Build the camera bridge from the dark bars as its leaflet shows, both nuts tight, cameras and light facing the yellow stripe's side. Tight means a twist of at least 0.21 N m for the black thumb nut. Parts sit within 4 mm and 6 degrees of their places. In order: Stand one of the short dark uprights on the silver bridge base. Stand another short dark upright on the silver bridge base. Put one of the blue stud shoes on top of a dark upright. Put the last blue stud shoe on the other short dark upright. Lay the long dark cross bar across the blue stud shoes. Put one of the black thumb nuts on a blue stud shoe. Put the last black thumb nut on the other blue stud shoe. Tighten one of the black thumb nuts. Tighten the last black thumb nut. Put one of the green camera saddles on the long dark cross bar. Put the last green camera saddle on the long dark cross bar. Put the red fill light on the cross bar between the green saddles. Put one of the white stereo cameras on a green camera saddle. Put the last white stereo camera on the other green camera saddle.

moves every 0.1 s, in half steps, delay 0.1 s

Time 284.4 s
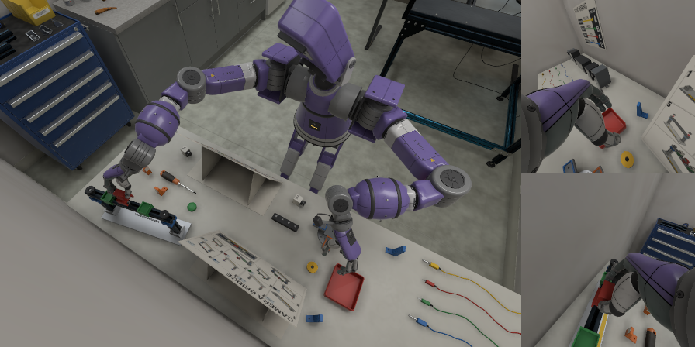C560 R374701347489594467405500531032t514523624i523570625m506571625r490543556e437648423 L554709294476595478433500574054t515488624i524419625m506419625r490460566e622654332

hold
hold
hold
Rt503524493
hold
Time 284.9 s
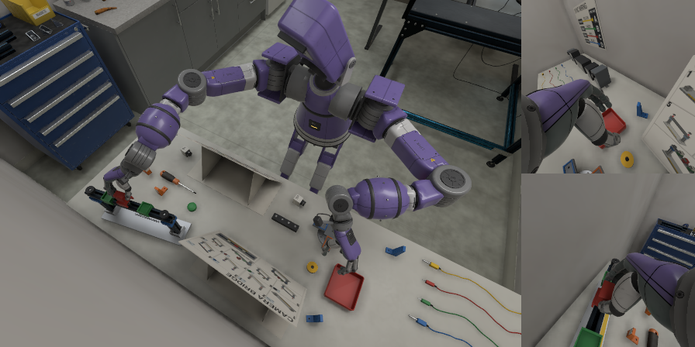C560 R374702347488594467405499532032t515523624i523570625m506571625r490543556e437649422 L554709294476595478433500574054t515488624i524419625m506419625r490460566e622654332

R500498500
hold
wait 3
R500504500
R500508500498498500500
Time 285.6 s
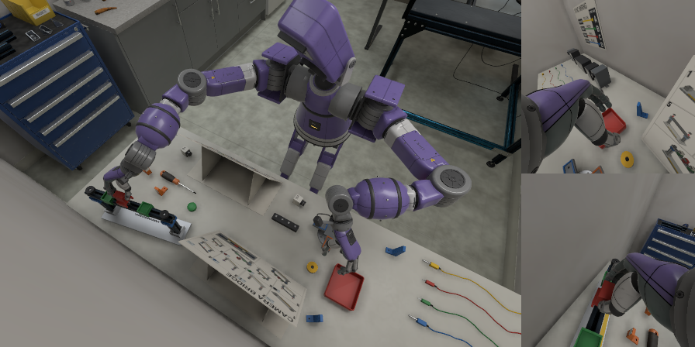C560 R374701347488594467405499532032t515523624i523570625m506570625r490543556e437649422 L554709294476595478433500574054t515488624i524419625m506419625r490460566e622654332

R500512500
R498514500
R498516500
R500514500
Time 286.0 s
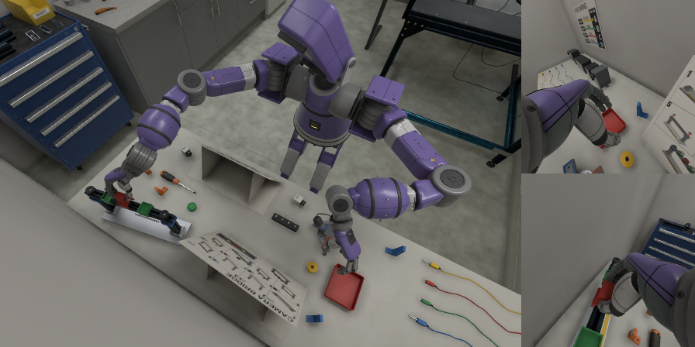C560 R374704347489593466405499531032t515523624i523570625m506570625r490543556e437650423 L554709294476595478433500574054t515488624i524419625m506419625r490460566e622654332

R502512500
R500512500
R500512500
R500512500
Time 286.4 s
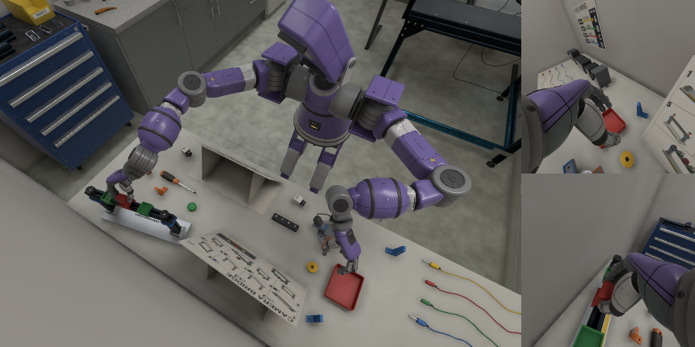C560 R374707347488593466405499531032t515523624i523570625m506570625r490543556e437651423 L554709294476595478433500574054t515488624i524419625m506419625r490460566e622654332

R500512500
R500510500
hold
R500504500
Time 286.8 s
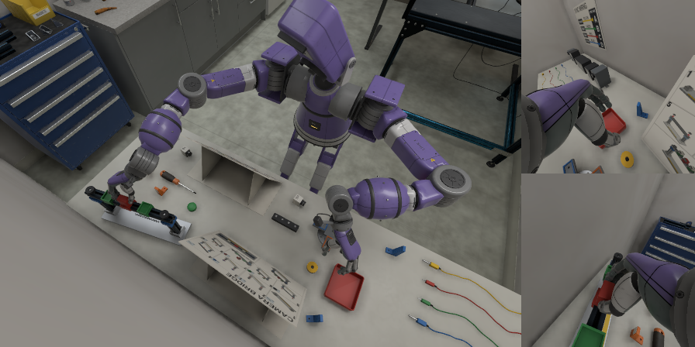C560 R374709347488593466405499531032t515523624i523571625m506570625r490543556e437652422 L554709294476595478433500574054t515488624i524419625m506419625r490460566e622654332

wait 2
R500502500
R500500500t501518496i499490498m500491497
Rt500506499i500497499m500497499
Rt500499500i500501500m500501500
Rt500499500i500501500m500501500
Rt500499500i500502500m500502500
Rt500498500i500502500m500502500
Rt500494500i500505500m500505500r500499502
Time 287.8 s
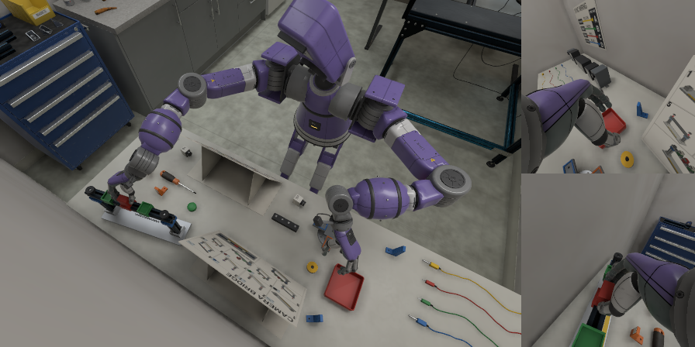C560 R374709347489593466405500531038t515520624i524573625m506573625r490543556e437652422 L554709294476595478433500574054t515488624i524419625m506419625r490460566e622654332

Ri500505500m500505500r500499505
Rr500497506
Rr500498506
Rr500499505
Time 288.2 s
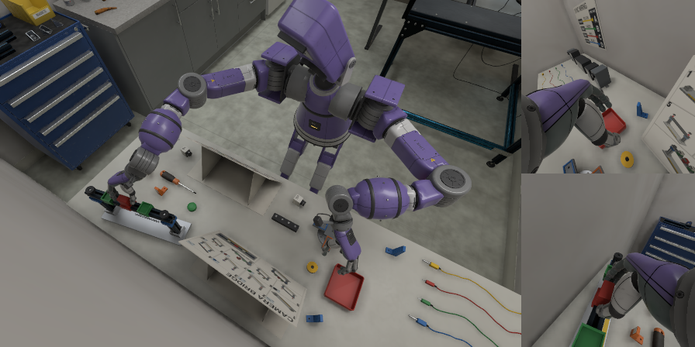C560 R374709347489593466405499531048t515515624i524578625m506578625r490540563e437652422 L554709294476595478433500574054t515488624i524419625m506419625r490460566e622654332

Rr500500504
hold
hold
R500492500t500497500i500503500m500503500 L500500500502506500500t500497500i500502500m500501500
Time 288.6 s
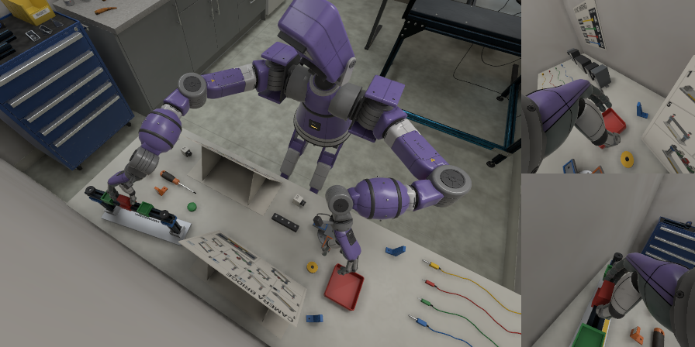C560 R374709347489593466405499531049t515515624i524578625m506578625r490540566e437652422 L554709294476595479433499574054t515488624i524419625m506419625r490460566e622654332

R503484503 L498500500501514498500t501492500i500504500m500503500r500500498
R506470507t500498500e497478513 L498498500503526495500t500497500i500501500m500501500r499500500
R509460512499502502500e495470520 L496498501504538493500t500502500i500499500r500500501
R528458522498510507500 L495498503506548490500
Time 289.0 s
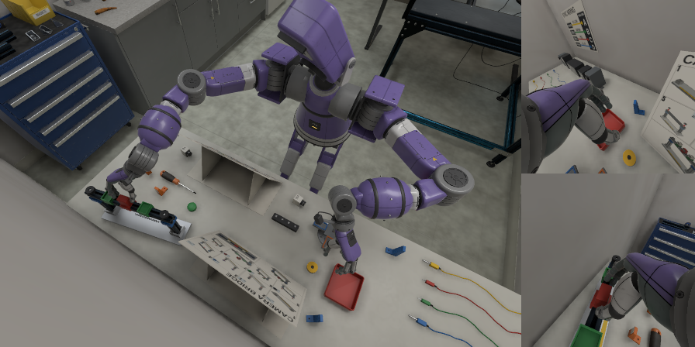C560 R375703348488593466405499531054t515512624i524581625m506581625r490540566e436648425 L553709294476596485447500585048t515484624i524421625m506420625r490460565e626654334

R549464531499520511500 L493500506506554490500
R576480538498530517500 L494500508503556489500
R596498545497538521500 L494500508503558487500e527494516
R596510544498538523500 L492502508501556487500e524492514
